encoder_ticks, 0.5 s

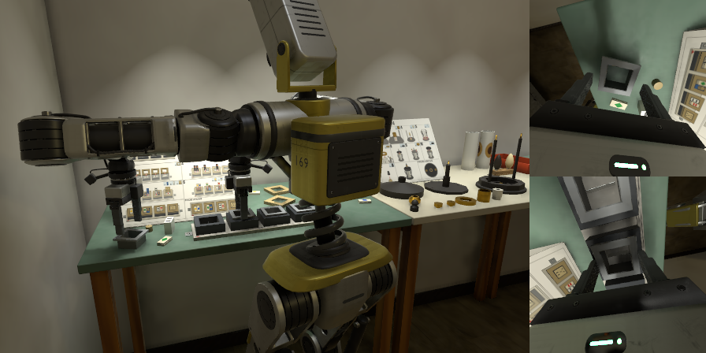R joints 96 0 -109 107 -88 70 -152, 294 63 56, -1 0 -100, -98 22 1, 69. L joints 113 84 -127 117 86 -77 -94, 343 384 65, 0 0 -100, 80 -59 0, 84. Torso joints 421. Base. Camera -609 461 429, 85 -45 -26, -48 -88 -2
3145,2051,811,3260,1042,2843,313,69,3335,3007,606,3377,3025,1173,977,84,421,0,0,2048

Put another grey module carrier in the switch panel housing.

3142,2050,807,3258,1037,2840,314,58,3325,3003,602,3376,3019,1186,981,84,421,0,0,2048
